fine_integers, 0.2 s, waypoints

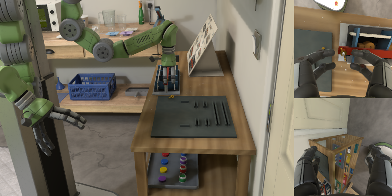R 335 -312 129, 56 22 -80, -73 -32 -60, 126, tips 18 -74 147, 18 74 147, -18 74 147, -18 -74 147. L 449 347 63, 0 -1 -100, -35 94 -1, 36, tips 19 26 131, 18 -26 131, -18 -26 130, -18 26 131. Base. Camera 937 -977 640, -38 82 -42, 92 39 -6
33486,-31247,12882,-21478,14148,-4984,12610,1842,-7384,14667,1842,7368,14672,-1842,7365,14673,-1842,-7365,14673,44920,34705,6278,5650,-30842,123,3631,1884,2620,13061,1842,-2611,13053,-1842,-2594,13039,-1842,2592,13079,0,0,0

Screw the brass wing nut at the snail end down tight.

33491,-31259,12861,-21477,14157,-4969,12610,1842,-7381,14669,1842,7362,14675,-1842,7362,14675,-1842,-7362,14675,44463,35383,6214,13096,-28563,35,3630,1882,2613,13062,1842,-2583,13042,-1842,-2603,13030,-1842,2617,13089,8,-4,1
